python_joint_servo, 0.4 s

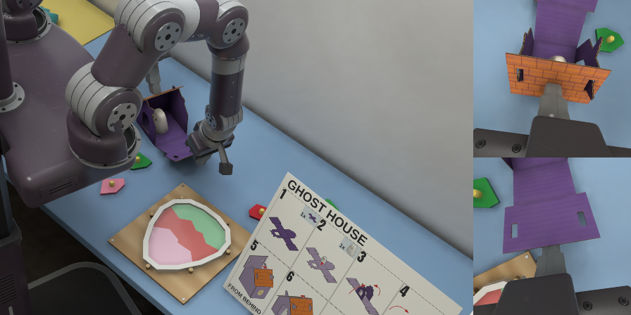R joints -6 36 62 79 -88 -18 6, 355 -87 66, 2 32 -95, 100 -2 1, 0. L joints 9 32 62 79 64 28 -163, 362 139 101, -3 -43 -90, -100 4 1, 0. Torso joints 853. Base. Camera -377 -1076 1419, 44 52 -74, 82 -56 10
right.servo_j([-0.103, 0.628, 1.087, 1.386, -1.536, -0.322, 0.097])
right.gripper.move(0.000)
left.servo_j([0.151, 0.555, 1.077, 1.379, 1.119, 0.493, -2.853])
left.gripper.move(0.000)
torso.move(0.853)
base.move(0.000, 0.000, 0.000)

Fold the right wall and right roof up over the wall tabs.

right.servo_j([-0.330, 0.567, 0.839, 1.636, -1.567, -0.247, 0.362])
left.servo_j([0.150, 0.555, 1.077, 1.378, 1.120, 0.492, -2.853])
